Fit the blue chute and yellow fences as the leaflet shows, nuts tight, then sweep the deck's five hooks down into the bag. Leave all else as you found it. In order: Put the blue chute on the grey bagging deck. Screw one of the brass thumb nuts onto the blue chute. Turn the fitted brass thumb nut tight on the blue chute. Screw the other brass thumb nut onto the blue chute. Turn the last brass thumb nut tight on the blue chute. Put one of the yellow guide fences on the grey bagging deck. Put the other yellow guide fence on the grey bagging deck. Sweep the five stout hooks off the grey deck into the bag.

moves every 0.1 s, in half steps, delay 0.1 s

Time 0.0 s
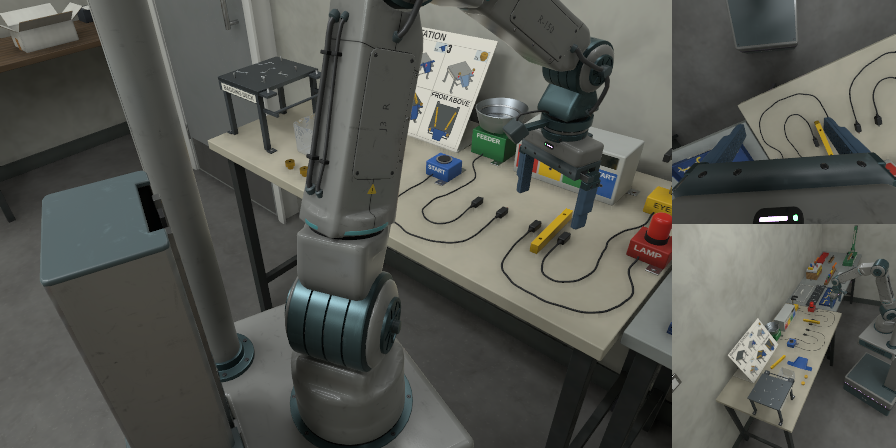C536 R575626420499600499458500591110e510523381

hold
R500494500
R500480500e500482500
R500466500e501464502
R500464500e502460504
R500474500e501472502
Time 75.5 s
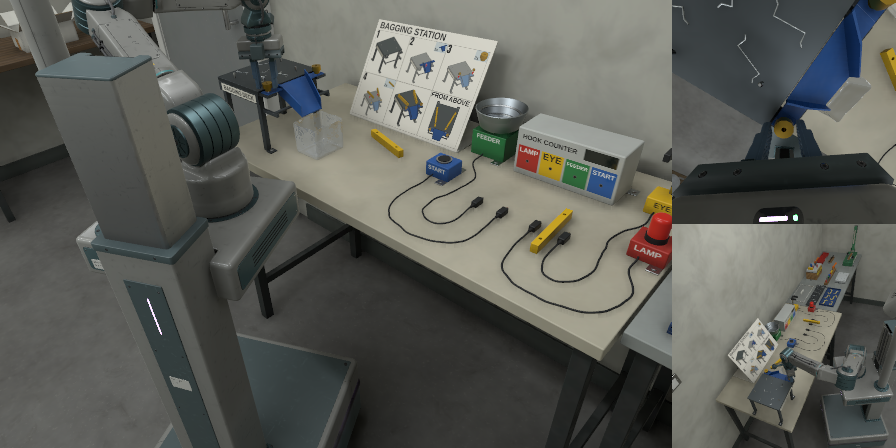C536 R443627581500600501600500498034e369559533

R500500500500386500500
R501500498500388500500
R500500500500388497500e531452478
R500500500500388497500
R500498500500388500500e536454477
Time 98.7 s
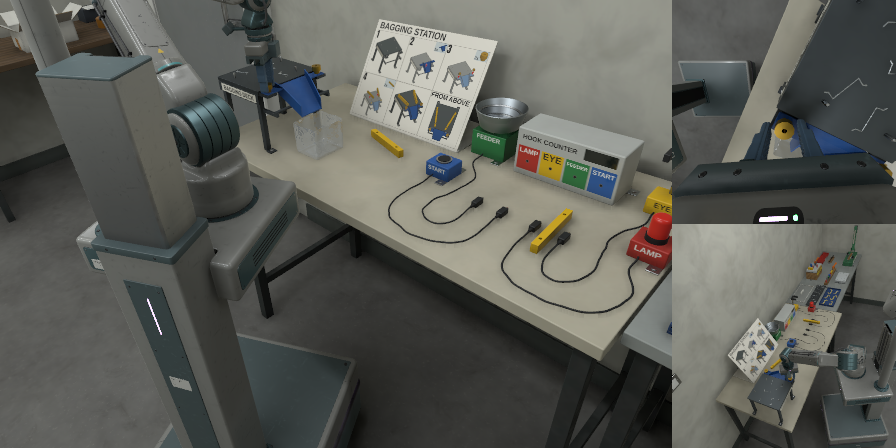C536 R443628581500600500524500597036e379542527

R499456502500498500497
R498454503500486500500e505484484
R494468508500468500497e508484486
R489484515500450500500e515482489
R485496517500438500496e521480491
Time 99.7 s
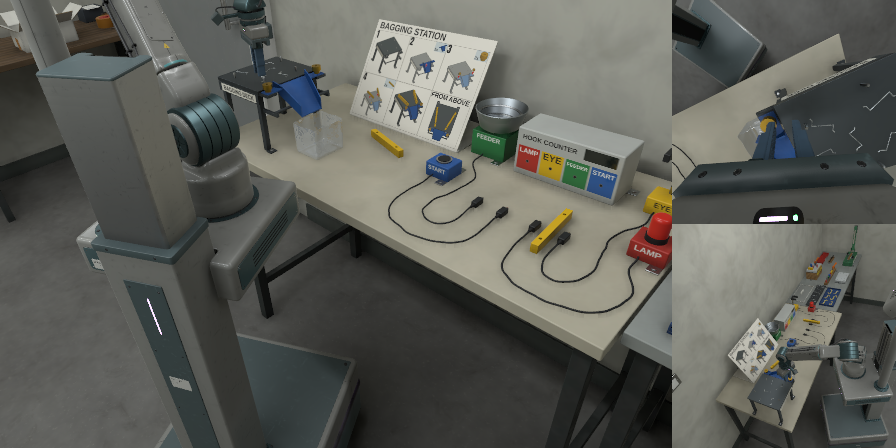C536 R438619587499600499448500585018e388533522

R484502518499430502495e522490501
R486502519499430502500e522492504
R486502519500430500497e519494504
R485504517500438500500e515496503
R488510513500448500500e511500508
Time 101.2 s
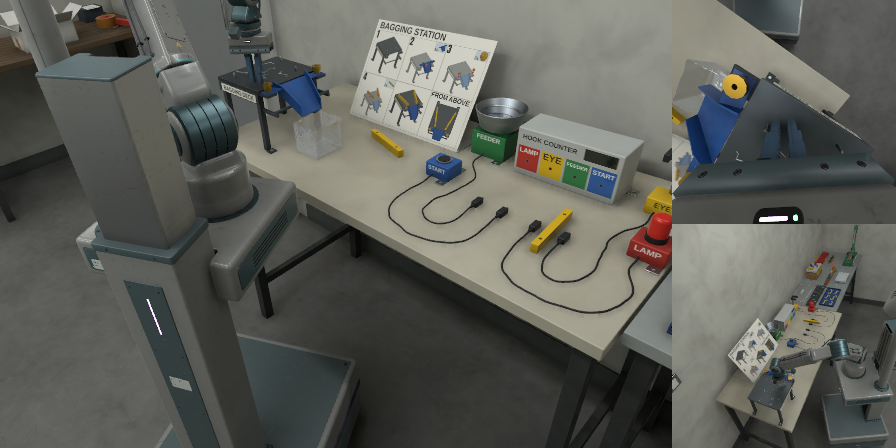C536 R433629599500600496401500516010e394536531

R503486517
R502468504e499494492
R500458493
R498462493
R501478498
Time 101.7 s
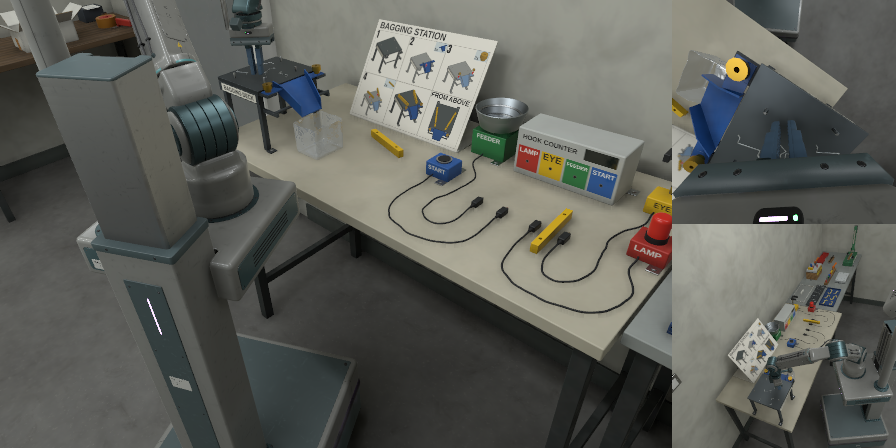C536 R434624603500600497401500516010e395537531

hold
hold
hold
R518500486500502500500
R540498469500504500500
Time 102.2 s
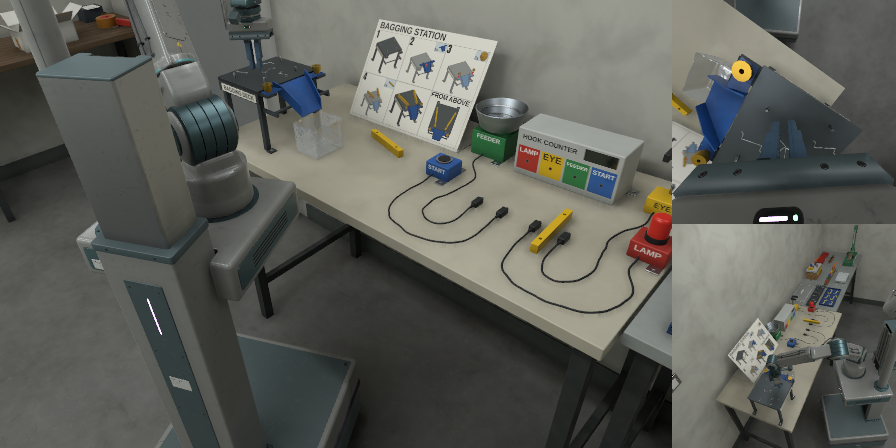C536 R435621602500600497401500516010e396535530

R568496451500506500500
R585496438500508500500e530476482
R595496431500510500500e533476482
R597496427500510500500e537476483
R601496425500510500500e543478485
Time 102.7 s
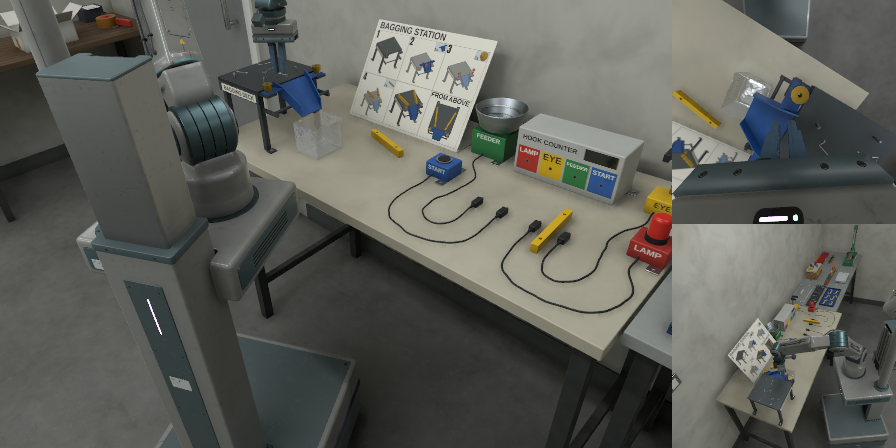C536 R454620587499600497403500523010e402530526

R603496424500510500500e544480487
R601496425501510498500e546484491
R601498425500510497500e548488495
R601500425498510499500e549494501
R601504425500510500503e552498506
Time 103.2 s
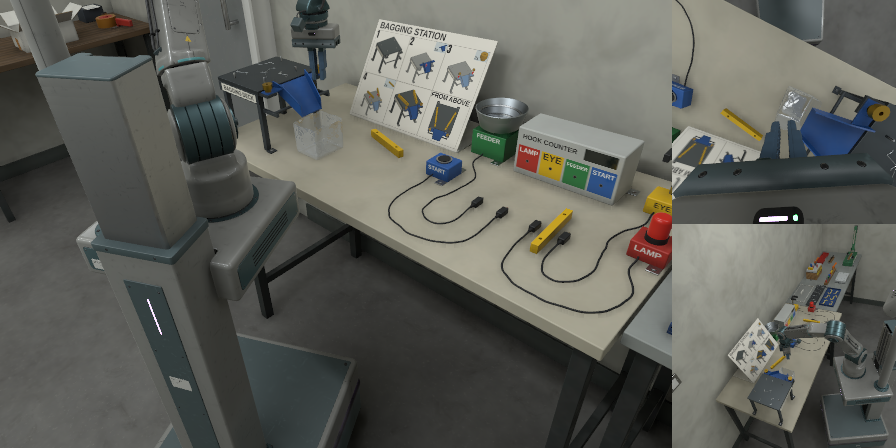C536 R484620565499600498405500533010e417524523

R600506427500510500500e556502508
R600508427501510498500e559506514
R600512427500510497500
R600516424498510499504
R601516425500510500500
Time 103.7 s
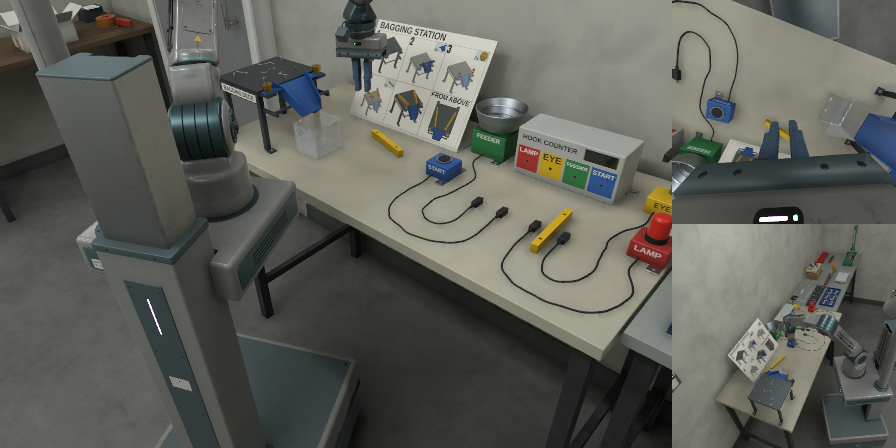C536 R508622547499600498409500540017e430525525

R600516427501510498500e578524515
R599516426501510498500e578528515
R599516426498510499505
R601516425498510499500
R600516427501510498500
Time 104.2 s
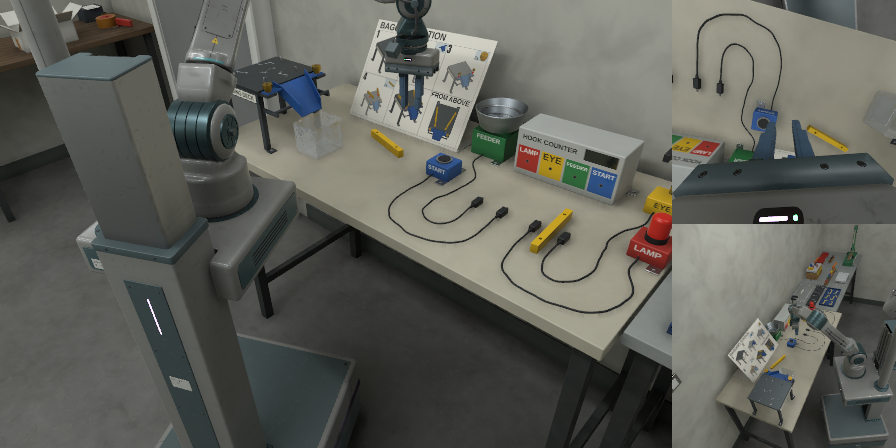C536 R535626527499600498413500549022e452532529

R597514427501510498500e591540490
R599514426501510498504e591546487
R600516427501510498500e593550478
R600516427501510498500
R599516426500510497500
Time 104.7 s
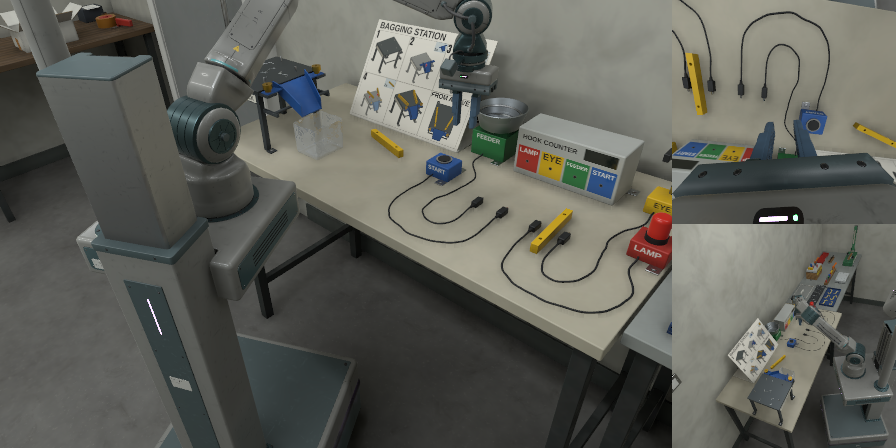C536 R562631507499600499418500557026e478543525

R599516426500510497504
R599516426500510500500
R600516427500510500500e588576433
R600518427501510498500e584582422
R596520429501510498504e577588405
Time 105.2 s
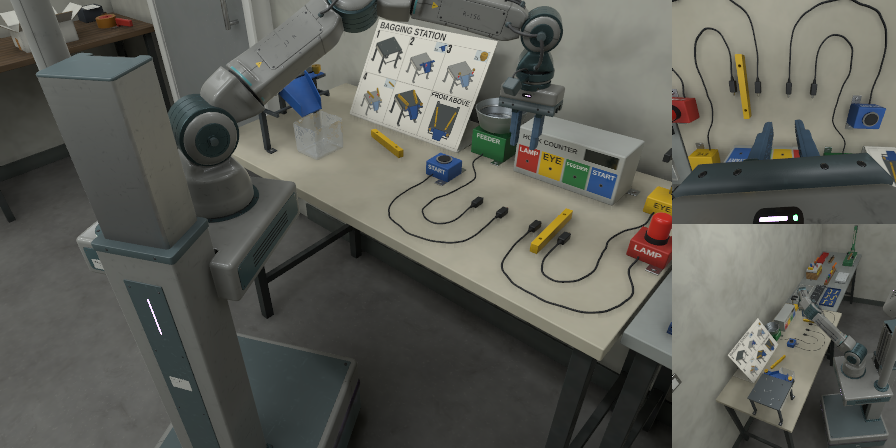C536 R592636486499600499424500565030e507565506

R583534437501508498500e566594402
R569552449500506497500
R551570468500506497500
R529588481501504498500
R513586492
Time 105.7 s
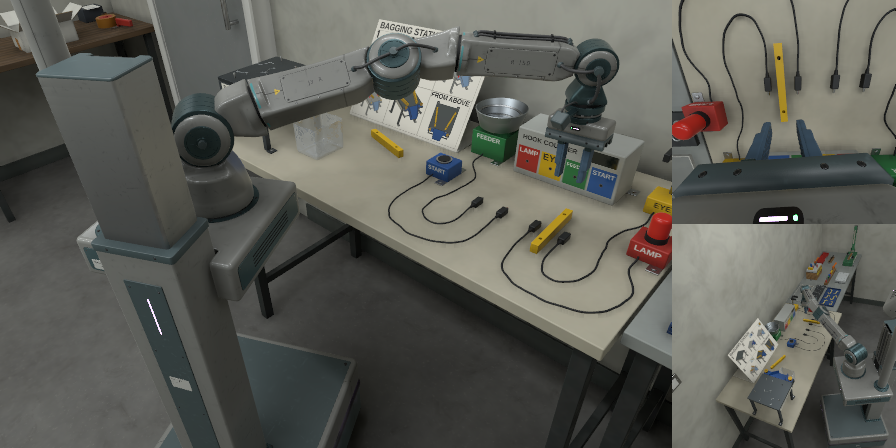C536 R608652473499600500428500569034e520590484

R504562501
R502534501
R500518500
R500508500
hold
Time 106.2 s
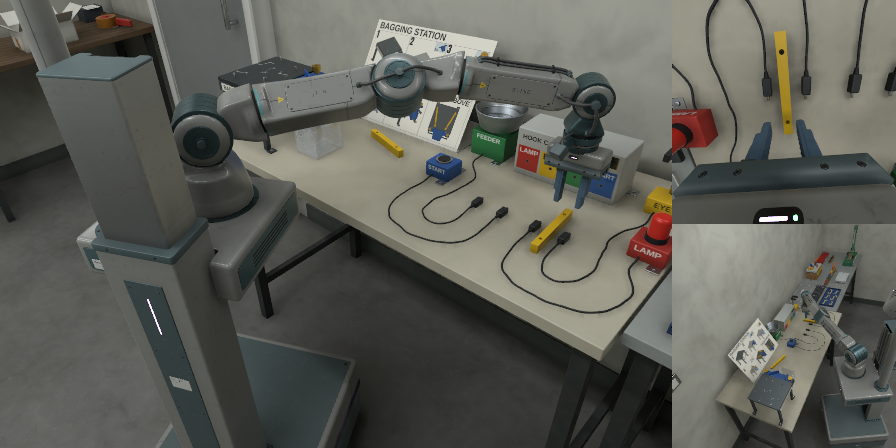C536 R608661473500600500428500569034e521595483

hold
R500500500
hold
R499510502
R496526505
R496540505
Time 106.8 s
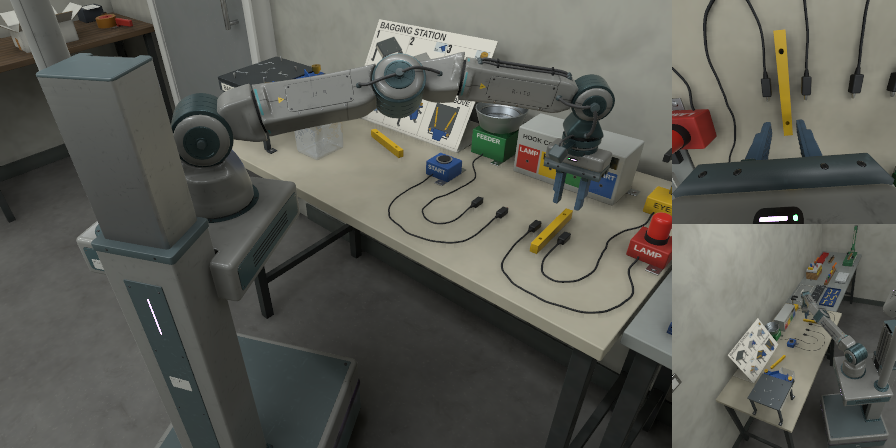C536 R608663473500600500428500569034e521595484

R496546505
R496542502
R499534502
R500522500
R500512500
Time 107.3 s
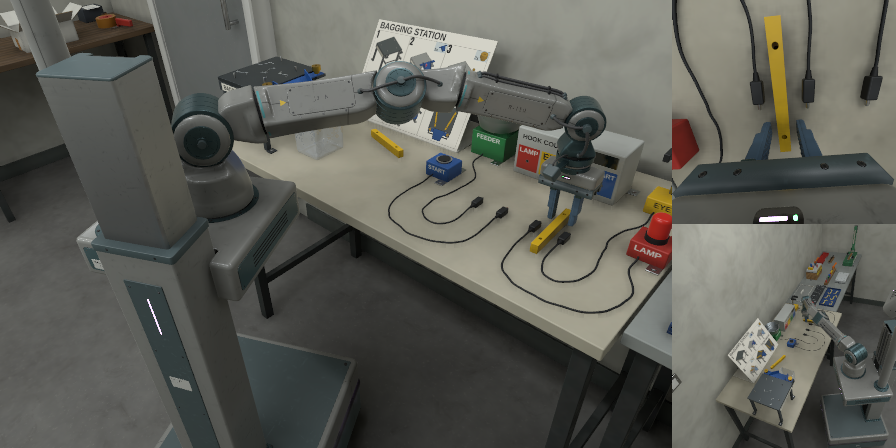C536 R607674474500600500428500569034e521599485

R500502500
hold
R500498500500500500466
hold
hold
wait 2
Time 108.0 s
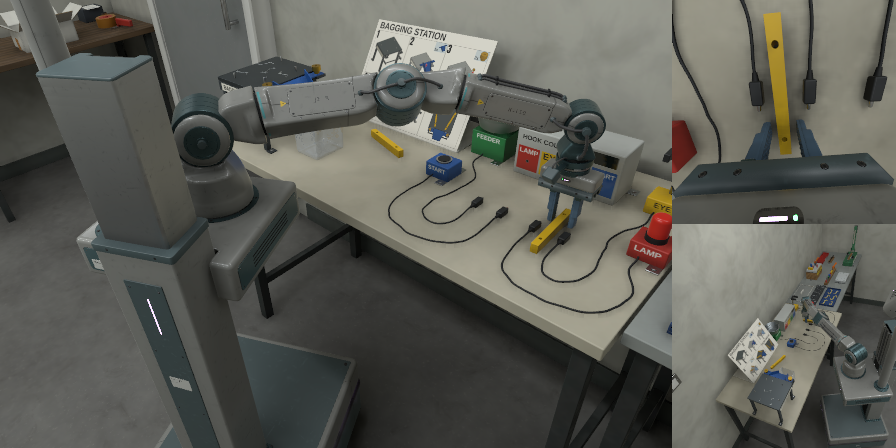C536 R607674474500600500428500569029e521600485

hold
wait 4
R498476499
R498448499
R499414502
R496394502
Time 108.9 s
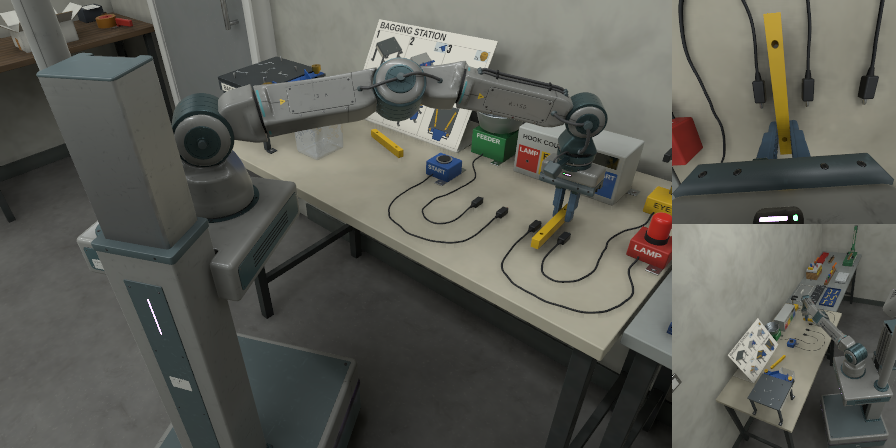C536 R607667474500600500428500569015e521594486

R489380509500498500500e487434518
R477380518500496500500
R459392537500490500500
R440408552499488502500
R422430570499484502500
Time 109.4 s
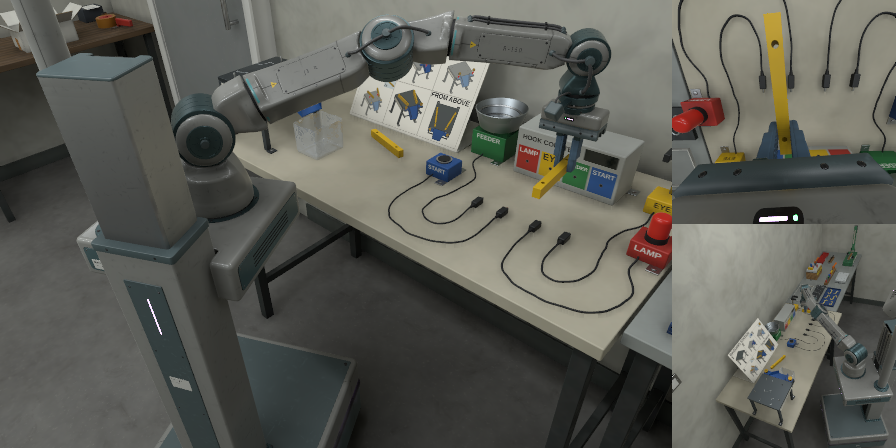C536 R601637480501600500424500566015e512571498

R414454578499482502500e422412590
R407472583499480502500e416424588
R406480585499480502500e413432575
R406482585499480502500e411438561
R406482582499482502500e409442550
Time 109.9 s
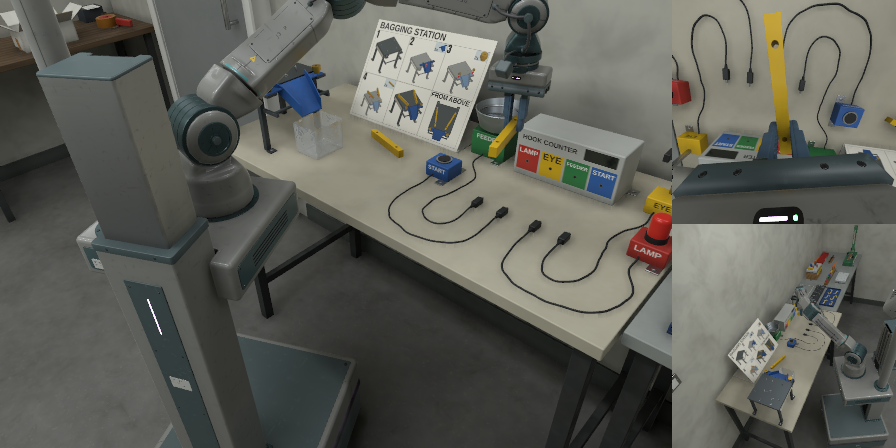C536 R580627499500600500415500553015e494553516

R406482585500482500500e409446540
R406482585500480500500e409450533
R406482585499480502500e412456525
R407482583499480502500e413460518
R406482585500480500500e415464512
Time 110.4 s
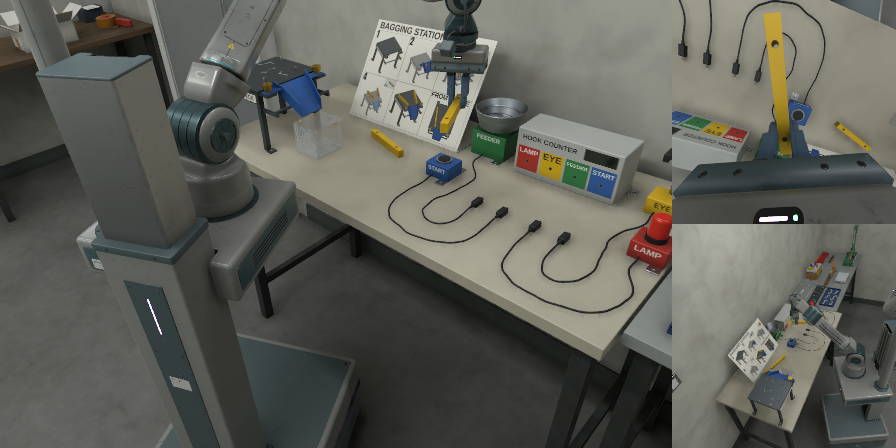C536 R554623522501600500407501537015e470538526

R406480585500480500500e416466506
R406480582499480502500e423470501
R407482583500482503500e427474499
R406484585502482501500e429478495
R406482585500480500500
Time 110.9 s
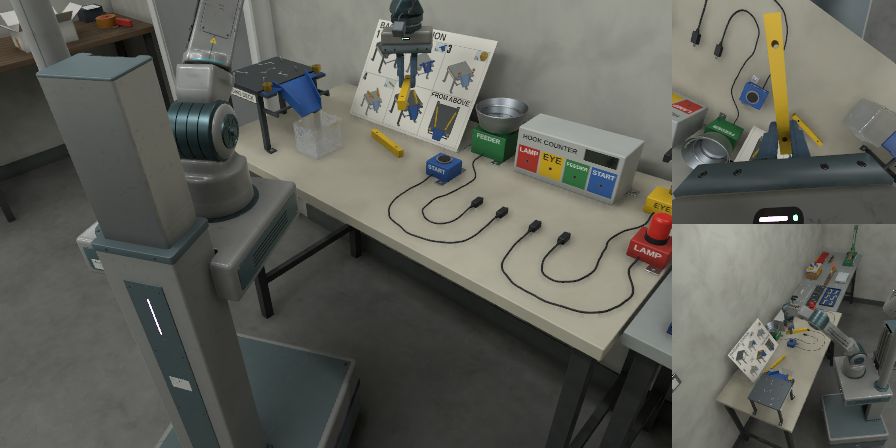C536 R527617546500600500402500518015e444528527

R406484585499480502500
R406486585499480502500
R406490585502480501500e447494498
R404492584502480501500e449500505
R404500584500480500500
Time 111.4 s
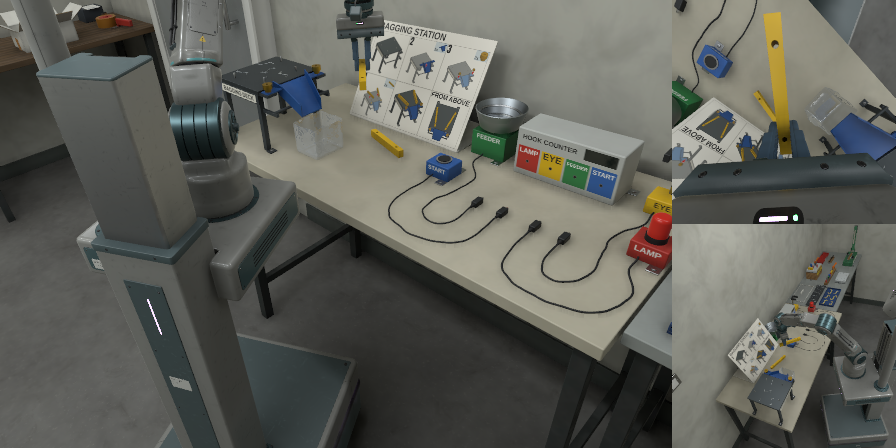C536 R501614569500600500400500499015e429526526

R406504585500480500500
R406508585500480500500
R406510585500482500500e462518525
R406512585500482500500e462524529
R406512585502480501500e464526529
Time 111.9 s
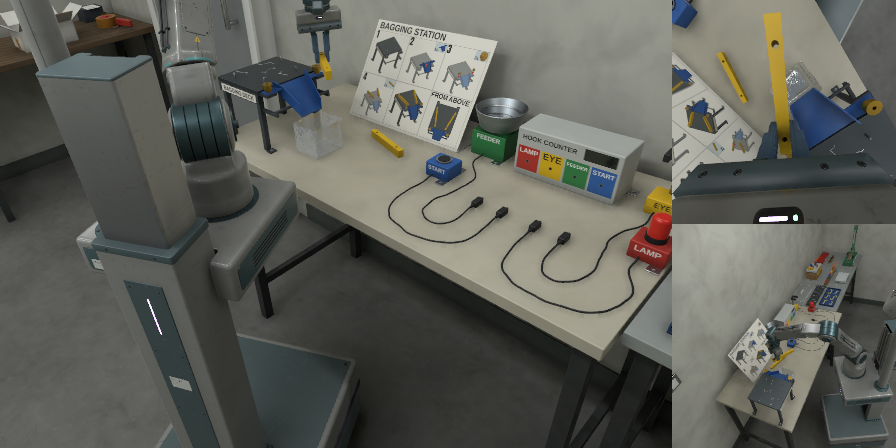C536 R478615590501600500401501483015e420528529

R404512584502480501500
R406510585500480500500
R406512585500480500500
R407512583502480501500e473542537
R411510578502482501500e475546538
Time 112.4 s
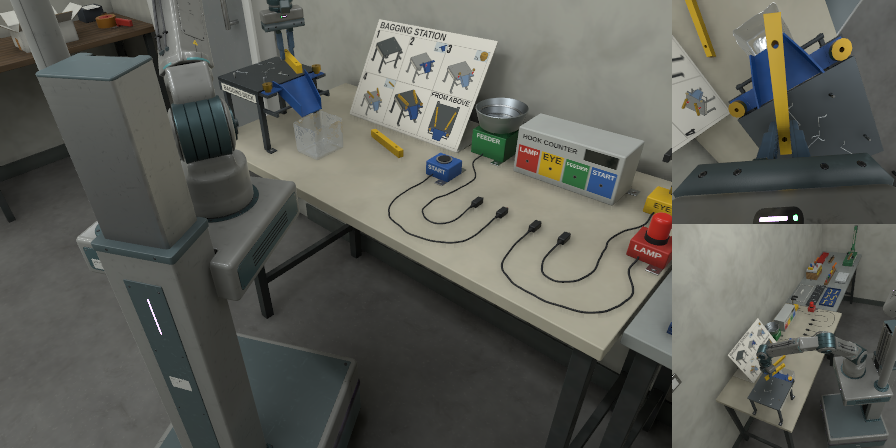C536 R450619615501600500407501463015e410539540

R419510570500484500500e480546537
R440508552500488500500e489536529
R464504533502492501500e494524518
R481500519502496501500e497512510
R491500509
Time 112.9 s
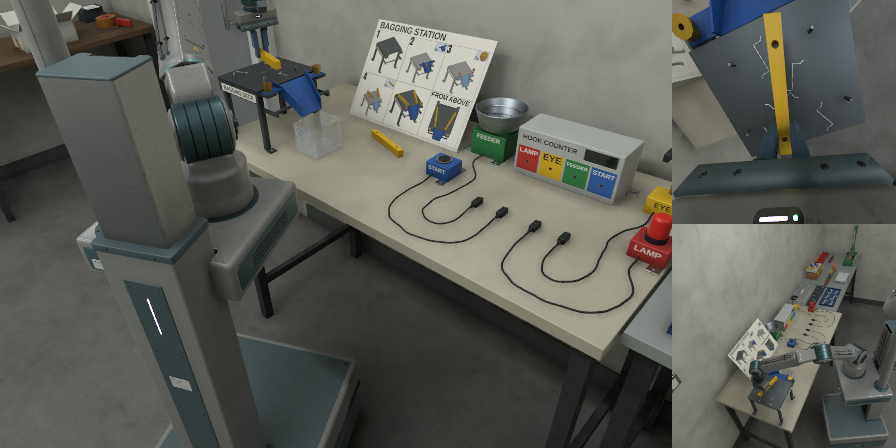C536 R434621629501600500412501453015e407547546

R495500504500498500500
hold
hold
hold
R520500510
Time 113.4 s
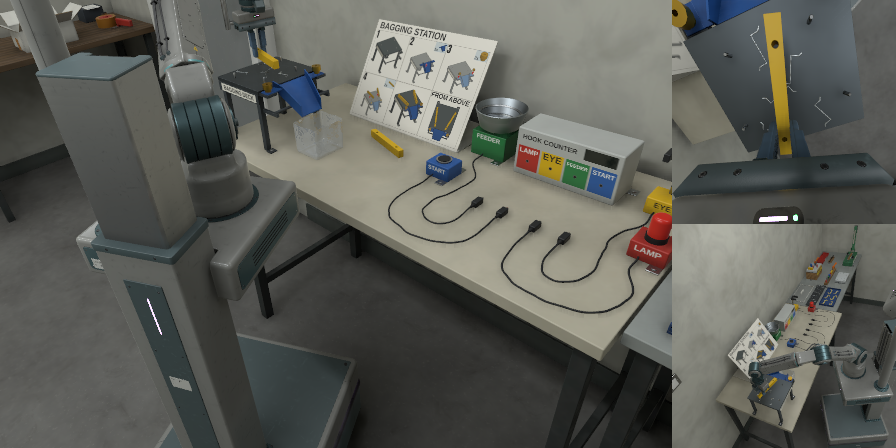C536 R433621630500600500412500452015e407548547

R540498519
R559500531499502502500
R561502535
R549510528502500501500
R531514518
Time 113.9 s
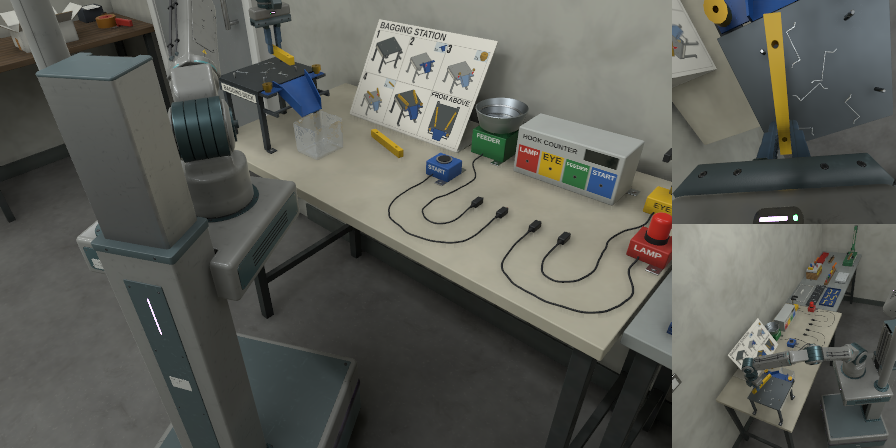C536 R446622638499600500412499453015e417556554

R514508508
R504504501
hold
hold
R499502502
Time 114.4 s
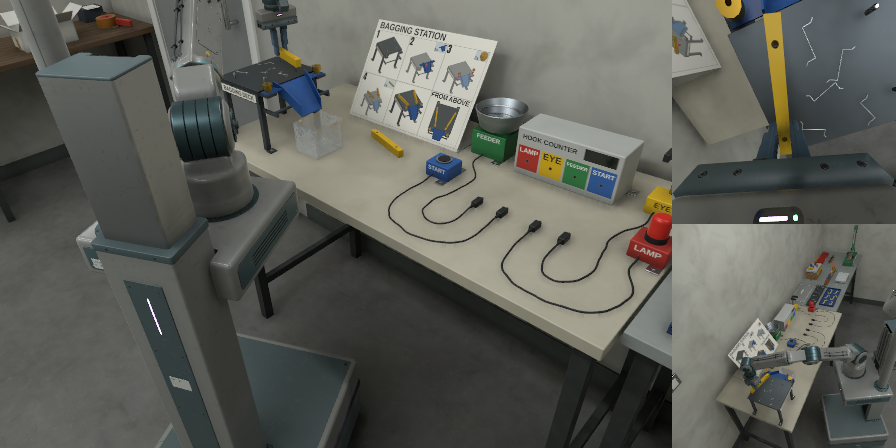C536 R448623638500600501412500452015e419557555

R499508502
R499512502
R500514500
R499514502
R499514502
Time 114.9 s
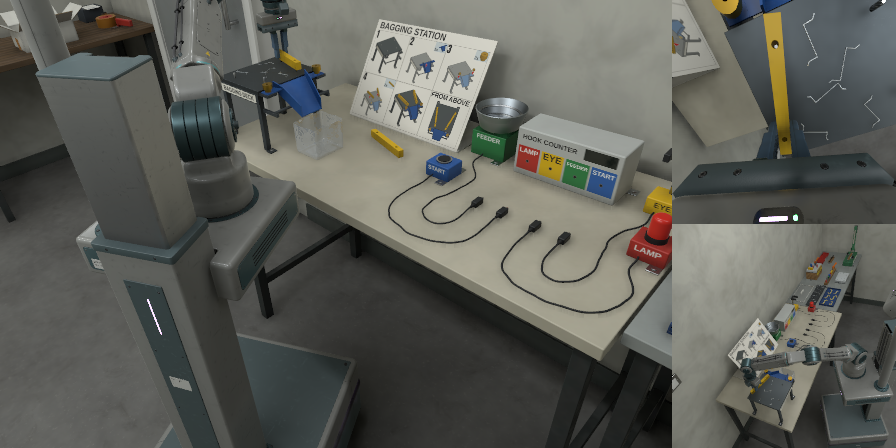C536 R448626638500600500412500453015e418558556

R499514502
R499514502
hold
hold
R499502502499500502513
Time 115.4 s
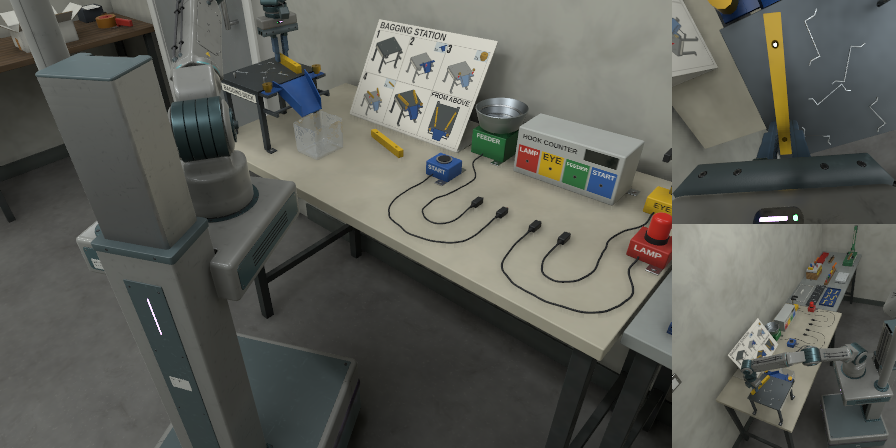C536 R448628638500600500412500453015e418558556

R500500500
hold
hold
R500498500
hold
hold
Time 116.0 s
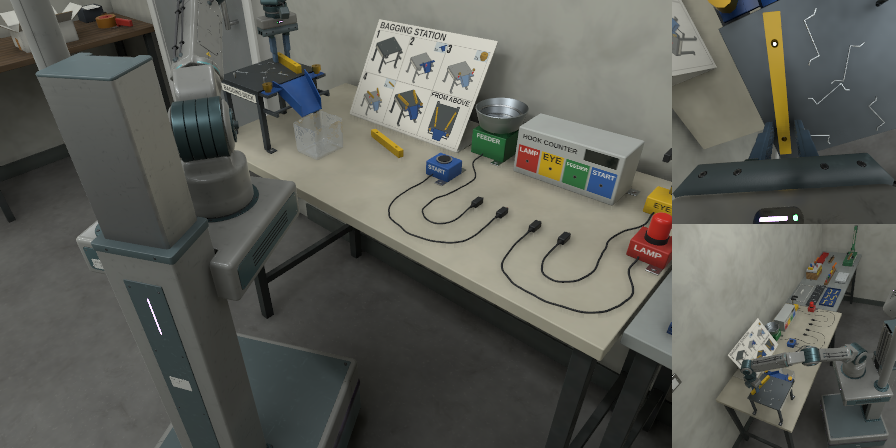C536 R447628639499600500412499452028e419559556

hold
R500474500
R505450496
R525438479e505474484
R548446461
R572468441500502500500
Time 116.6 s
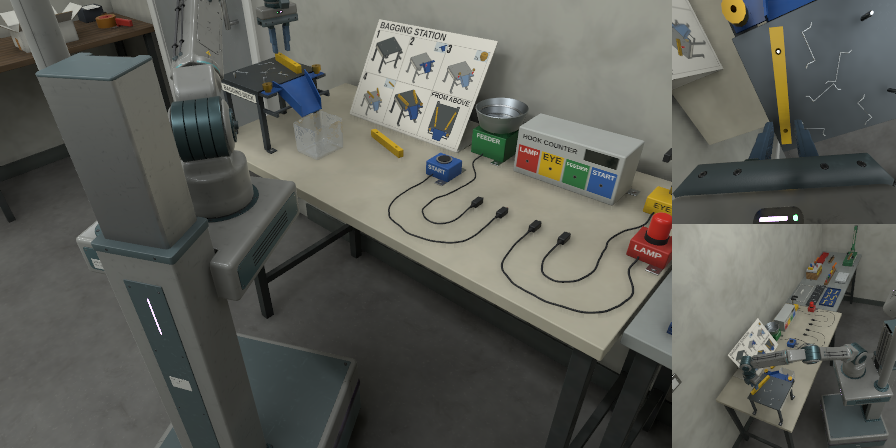C536 R450620637499600500412499453028e419555555

R592488428
R601500420500502500500
R600504420
R600510420500502497500e526470474
R600516420e529480481
